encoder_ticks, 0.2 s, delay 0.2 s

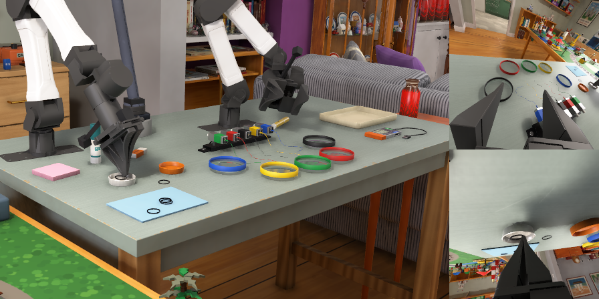R joints 10 -11 143 12 85 -6, 356 -235 24, 57 20 -80, -32 95 1, 0. L joints -66 -23 158 44 18 99, 276 357 129, 87 -38 -31, -35 -92 15, 75. Camera 1563 -916 474, -75 60 -27, 61 79 4
2164,1923,3671,2180,3010,1976,0,1292,1792,3850,2554,2256,3172,75

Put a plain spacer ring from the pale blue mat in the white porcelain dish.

2164,1935,3682,2158,3010,1976,0,1292,1792,3850,2554,2256,3172,75
